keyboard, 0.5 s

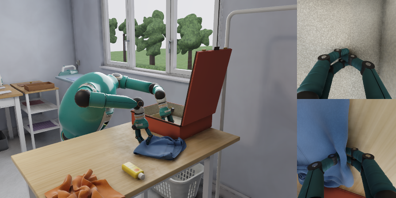R -31 598 1326, 15 99 -7, -87 17 47, 3, tips 0 -20 144, 12 0 145, -12 -1 144. L 134 606 1567, 26 93 -27, -72 0 -70, 0, tips 0 -5 139, 12 -2 145, -12 11 137. Base. Camera 624, 0 25 97, 100 1 0

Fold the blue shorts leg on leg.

R> a11 w7 e1 x3
